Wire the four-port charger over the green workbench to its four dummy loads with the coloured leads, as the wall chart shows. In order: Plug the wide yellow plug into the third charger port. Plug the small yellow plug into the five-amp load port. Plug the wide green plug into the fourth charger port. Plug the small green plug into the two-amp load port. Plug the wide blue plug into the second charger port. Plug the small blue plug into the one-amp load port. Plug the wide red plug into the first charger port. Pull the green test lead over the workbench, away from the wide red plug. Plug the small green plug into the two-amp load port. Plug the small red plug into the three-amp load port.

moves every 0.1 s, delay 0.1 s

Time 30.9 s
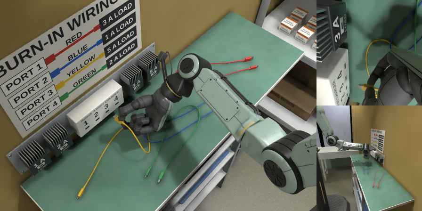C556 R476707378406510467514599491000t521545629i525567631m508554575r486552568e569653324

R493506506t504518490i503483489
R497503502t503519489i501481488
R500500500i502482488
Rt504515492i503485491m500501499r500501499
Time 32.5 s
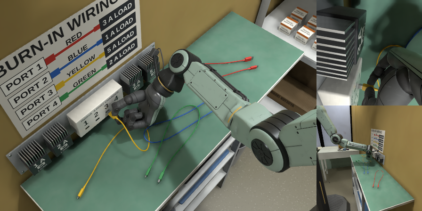C556 R471711385406510466514599491000t522545629i525567631m508554575r486552567e564649332

R496499501t503519490i502482489
R496499502t504521488i503480487
R497500502t505522487i504479486
R498499503
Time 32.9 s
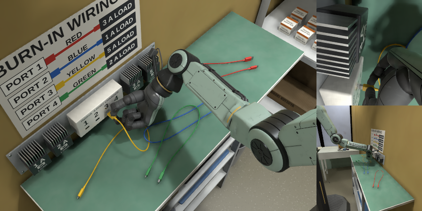C556 R470711385406510466514599491000t520545629i524567631m508554575r486552568e563649332

R497499504
R496499504
R496499504
hold
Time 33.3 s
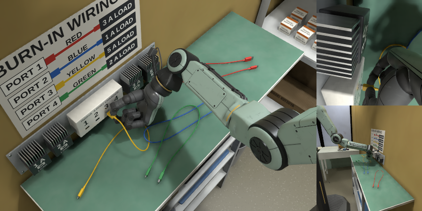C556 R469711385406510466514599491000t520546629i525567632m508554575r486552568e563649333

hold
R495499503
R494499504
R494499505
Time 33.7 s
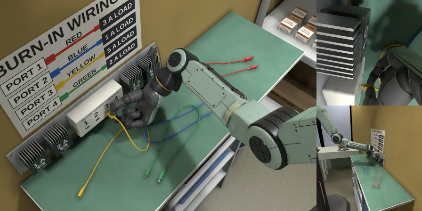C556 R469710385406510466514599491000t520546628i525567632m508554575r486552568e563649333

R493498505
R493498505
R493498505
R493499504
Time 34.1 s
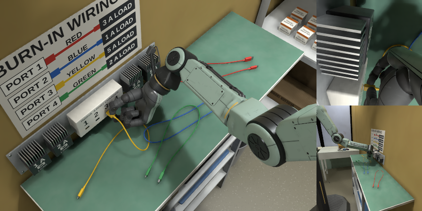C556 R468710386406510466514599491000t518546628i526567632m508554575r486552568e562648334

R494499504t509520488i504478485
R494498504
R494499504
R497500503
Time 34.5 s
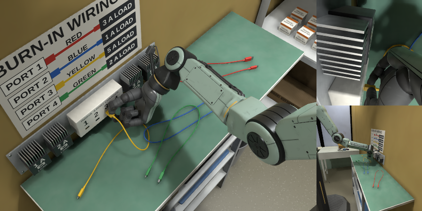C556 R468710387406510466514599491000t518546628i525568632m508554575r486552568e561647335

R500500502
R501500500
R502500498
R503500498
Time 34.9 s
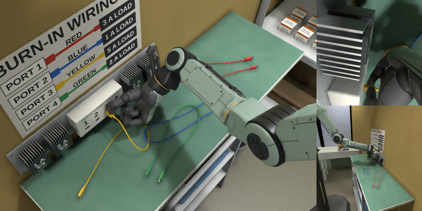C556 R468711386406510467514599491000t519546628i524567632m508554575r486552568e562648334

Rt508518490i504482487r500501499
Ri504483488
Rt507519489i504481486
Rt507521488i505479485
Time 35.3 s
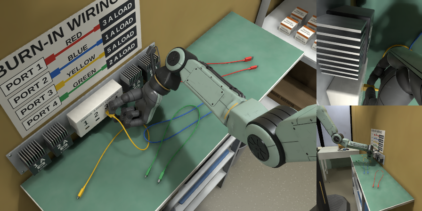C556 R468710386406510466514599491000t520545629i524567632m508554575r486552567e562648334

Rt506520489i504481487
Rt503509496i502491495
Rt500499500i499500500
Ri499501500
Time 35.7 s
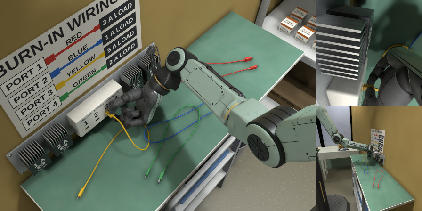C556 R469710386406510466514599491000t520546629i525567632m508554575r486552567e562648334

Rt500499500
Rt500499500i500501500
Rt500498499i500502499
Rt501494500i500507499m500499502r500499502
Rt501493500i499507499m500499507r500497507
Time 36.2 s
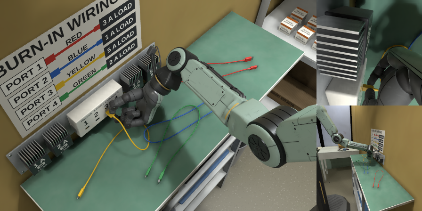C556 R469711386406510466514599491000t520543629i524569632m508554575r486552567e562648334

Rt502496500m500499510r500496508
Ri499501500m500499509r500497508
Ri500499500m500500506r500499506
Ri500499499m500500504
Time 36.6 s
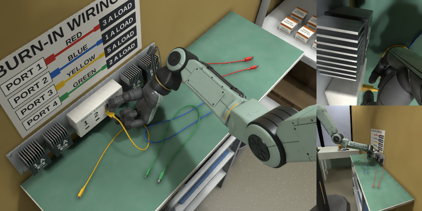C556 R469711386406510466514599491008t521537629i523576631m508552584r487549574e562648334

R503500500
R507500501r500500501
R514500501
R520500501
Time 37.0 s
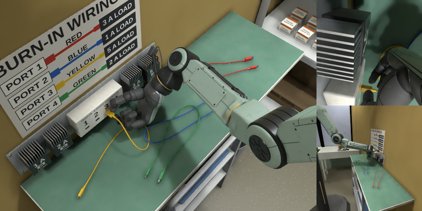C556 R470711386406510466514599491007t522537629i524575630m508552589r487548579e563649333

R522500499
R521500497
R514500497
hold
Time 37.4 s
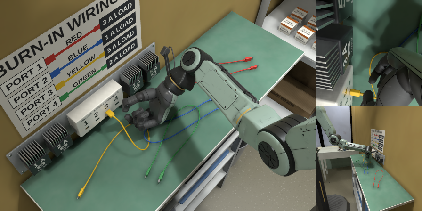C556 R480711386406510466514599491007t522537629i524575630m508552589r487548579e568651330

hold
hold
hold
hold
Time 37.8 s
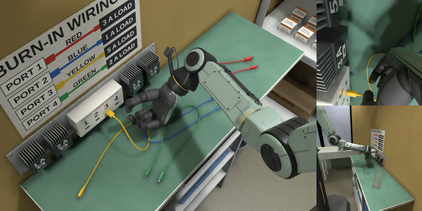C556 R481711386406510466514599491007t522537629i524575630m508552589r487548579e569651329

hold
R500499500e501506499
R500499500e501511497
Re502514497
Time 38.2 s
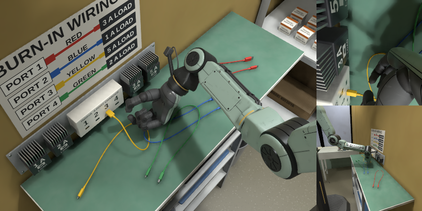C556 R481711386406510466514599491007t522537629i524575630m508552589r487548579e569652329

Re501515497
Re501517497
Re501519498
Re501520498
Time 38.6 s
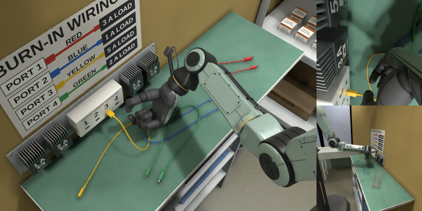C556 R481711386406510466514599491007t522537629i524575630m508552589r487548579e570659328

Re501520498
Re501520499
Re501520500
Re500520500
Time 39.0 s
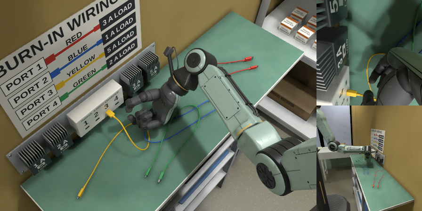C556 R481711386406510467514599491007t522537629i524575630m508552589r487548579e570668327

Re500520501
Re500519501
Re500517501
R500500500e500514501
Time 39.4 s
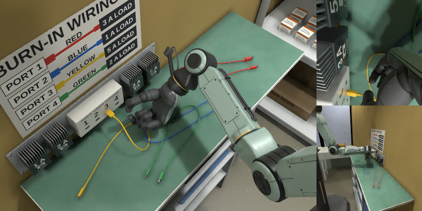C556 R481711386406510466514599491007t522537629i524575630m508552589r487548579e570677327

Re500511501
hold
Re500505501
hold
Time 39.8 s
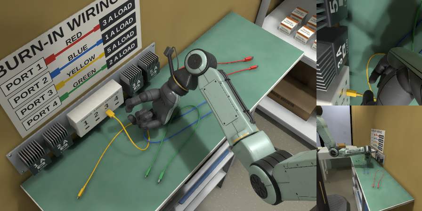C556 R481710386406510466514599491007t522537629i524575630m508552589r487548579e570682327

hold
hold
hold
R503491496
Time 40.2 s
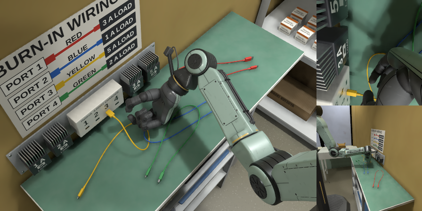C556 R481710386406510466514599491007t522537629i524575630m508552589r487548579e570683327

R507480490502498501500t500502499i500498499m500500499r500500499
R514474480505496502500t500501500i500499500m500500501r500500501
R519471471507493503500t500501500i500499500m500501500r500501500
R522474465510491504500t501503499i501497499m500500498r500501498
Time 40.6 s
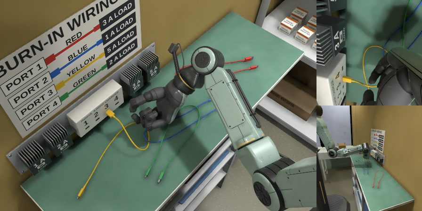C556 R486702379408510463512599497006t522538628i524574630m508552589r487548579e572685323

R522480463512489505500t500500501i500500501m500500501r500500501
R522486463512488505500t500499501i500501501m500500501r500499501
R520489464512488505500
R518492465512488505500t500499500
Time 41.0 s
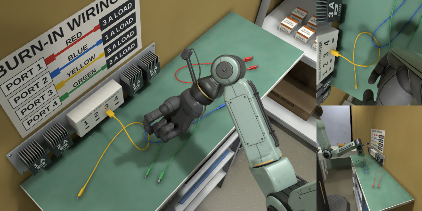C556 R496693363414513451505598517006t522539629i524574631m508552589r487548580e579688311

R516494467512488505500
R514496470512488505500
R512497472512489504500
R509498474512489504500
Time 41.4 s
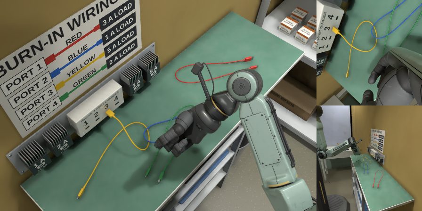C556 R503691348422517440494593535006t522538629i524574631m508552589r487548580e584690299

R507499476512488504500
R505500478512488504500
R503500480512488504500
R501501482512488504500
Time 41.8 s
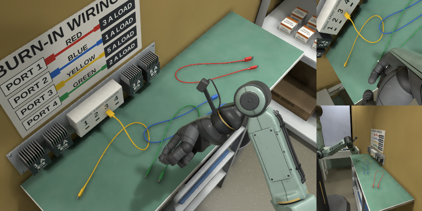C556 R507691337432526431481584550006t522538629i524574631m508552589r487548580e588690290

R498502484512489504500
R496503486512489504500
R495503488513489504500
R492504491513489504500
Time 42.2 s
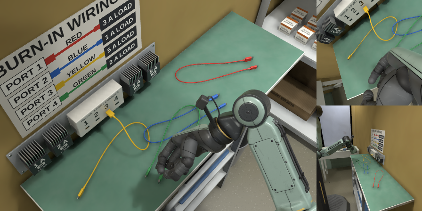C556 R506692330443536426466572561006t522538629i524574631m508552589r487548580e591689286

R489505492512489504500
R487505495512489504500
R486505497512489503500
R484506498513489503500
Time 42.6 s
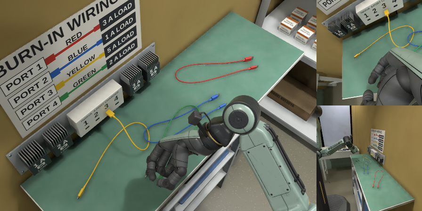C556 R502695327454547425451557566006t522538629i524574631m508552589r487548580e592689286

R481507500513489504500
R479508503512489504500
R477508504512489504500
R475509506513489504500
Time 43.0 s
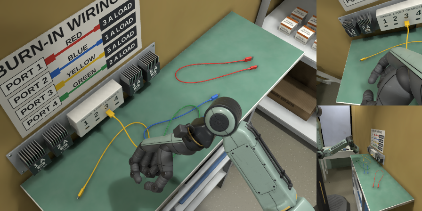C556 R493699327465559428436541565006t522538629i524574631m508552589r487548580e589690291

R474510508513490503500
R472511510513490503500
R470512511513489504500
R468513513513489504500
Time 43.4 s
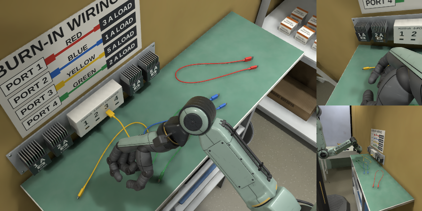C556 R481704331473571435423525559006t522538629i524574631m508552589r487548580e583690298

R467514515513490503500
R466516515512490503500
R465519516512490504500
R465523517513491504500
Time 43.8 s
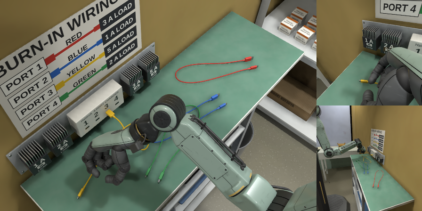C556 R467711338480581445413510547006t522538629i524574631m508552589r487548580e572688305

R468527516512492503500
R478526511508494502500
R489521506505497502500
R496511502
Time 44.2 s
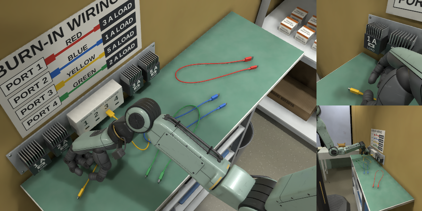C556 R455723344483588455407501537006t522538629i524575631m508552589r487548580e563686311

R500503501
hold
hold
R497501493
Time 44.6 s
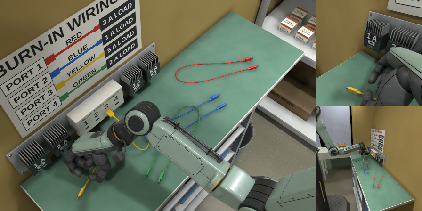C556 R454724344482588456407500537006t522538629i524574631m508552589r487548580e563686311

R494502486
R493506483
R494510484
R496513489
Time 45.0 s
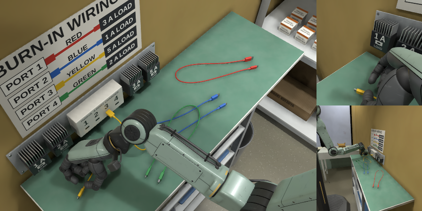C556 R452726338482588457407500537006t522538629i524574631m508552589r487548580e563686310

R498513495
R499510499
R500507500
R500506500
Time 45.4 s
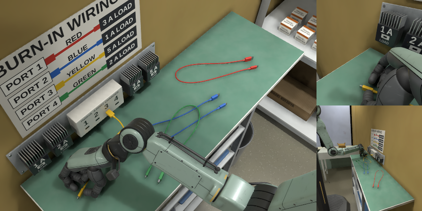C556 R451731336482588456407500537006t522538629i524574631m508552589r487548580e564686308

R500505500
R500505500500501499500
hold
hold
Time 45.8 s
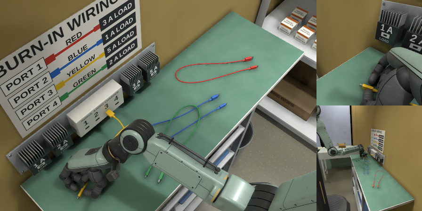C556 R451732336482588457408500538006t523538628i524574630m508552589r487548580e564686308

Rt499501501i500499500
Rt499504500i500495500
hold
Ri500496500
Rt499502501i501496501
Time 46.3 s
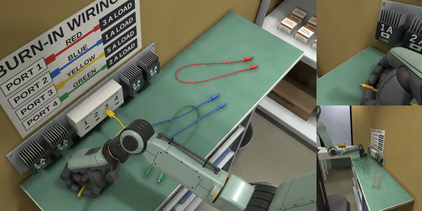C556 R451732336482588457408500538001t523541628i524570630m508552589r487548580e563686308

Rt499502501i501496501
Rt499503501i500496501
Rt499504500i500498500
Rt499500500i500499499
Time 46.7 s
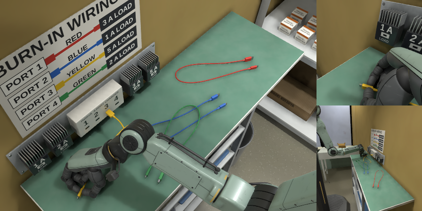C556 R451732336482588457408500538000t523543628i525566631m508552589r487548580e563686308

Rt499502499i500497498m500500497r500501497
R500503499t500504498i501495497m500499496r500500496
R501499499m500500496
R501493499t500505498i501495498m500500496r500500497
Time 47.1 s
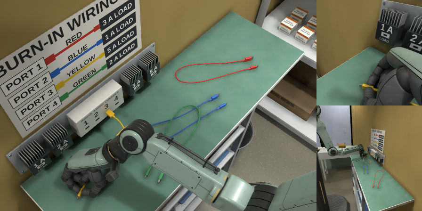C556 R451732336482588457408500538000t523543628i525565630m508552586r487548576e563686308

R500485500t499504499m500500496r500500497
R500480500t499502500i500497499m500500496r500500497
R500480500t500501500i500498499m500500496r500501497
R500484500m500501498
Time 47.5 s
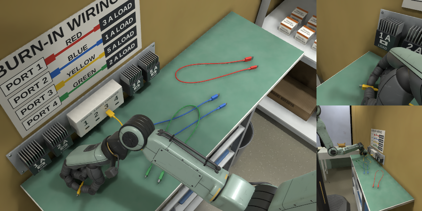C556 R451726336482588457408500538000t522543628i525565631m508552581r487548573e564686308

R499491500r500502499
Rm500500501r500501500
R500500500
hold
R501498500t501503499i501497499m500500501
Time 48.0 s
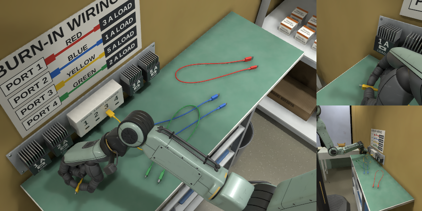C556 R451722336482588457408500538000t523543628i525565631m508553580r486550571e563686309

R506491499498501500500t501506497i501494497
R514484497496503499500t501509496i502491495m500501498r500500499
R527480494493506497500t501509496m500501497r500501498
R538480492490509496500t501511495i502489494m500500497r500501497
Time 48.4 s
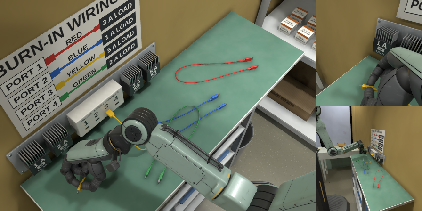C556 R454718336482587454408502540000t523544628i525565631m508553580r486550571e565687308

R542483491488511496500t502513494i502487492m500500497
R543486491487511496500t502515492i502486490
R543489492487511496500t502517491i503484489r500500499
R542490493487511495500t503519489i504482487
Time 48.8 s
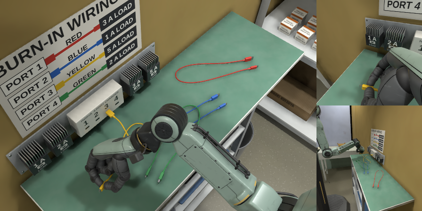C556 R472710332478580444417514553000t523544628i525565631m508553576r486551568e577689301

R540491494487511495500t503520488i504481486m500501500
R539492496487510495500i504481486
R537493498487510495500
R535494499487511496500
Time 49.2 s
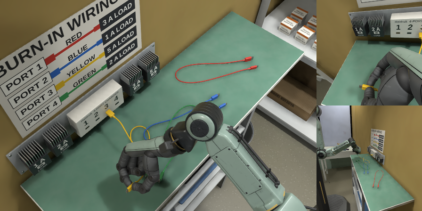C556 R490705329472570434429531563000t522544628i525565631m508554576r486551568e587690293

R534494501487511496500
R533494502487511495500
R531495504487511495500
R528496506487511496500
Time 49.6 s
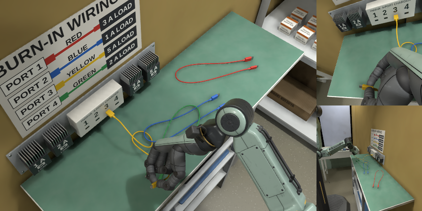C556 R504702329463558428443547567000t522544628i525565631m508554576r486551568e592689286

R526496509488511496500t503521488i505479486
R525496511488511496500
R523497512487512496500
R520497514488513497500
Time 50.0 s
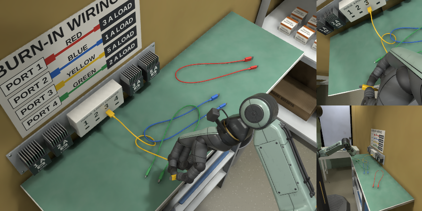C556 R516699333452547426458562566000t522544628i525565631m508554576r486551568e591689283

R518497516490514499500
R516498517491514500500
R513499519491514500500
R511499521491515500500
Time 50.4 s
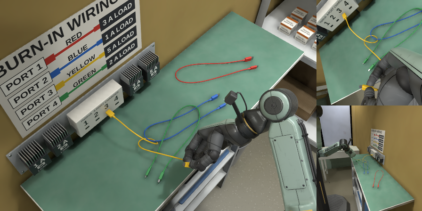C556 R524698340438536431473574562000t522544628i525565631m508554576r486551568e589689282

R510499523491515500500t503520489i504480487m500500499r500501499
R508499525490514501500t503517491i504483489
R505499528489513501500t502513494i503487492m500500499
R503500530489513500500t501510495i502489493
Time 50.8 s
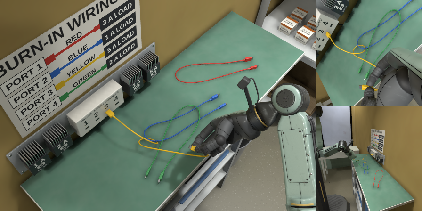C556 R527697351423526442486582555000t522544629i525564632m508554575r486552567e587689285

R501501532488513499500
R499501533488512499500t502513494i503487492
R497501535487511499500t502515492i503485490
R495502537486510498500t503517491i504484489m500500501
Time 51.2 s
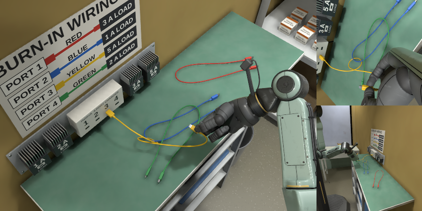C556 R527697366413516454496591541000t522544629i525564632m508554575r486552567e586690296

R493503539486510498500t503519489i504482487
R492504541486509498500t503521488i504480486
R490505542486508497500t503522487i505479485
R488506542485507496500
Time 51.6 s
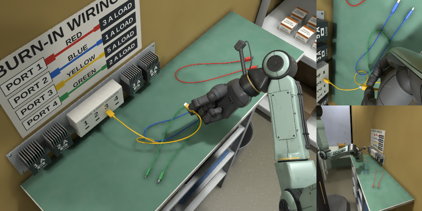C556 R524698384407509464502598519000t522544629i525565632m508554576r486552567e585688313

R487509541485505495500
R487511540486503495500
R487513533489501495500
R488515525491499495500
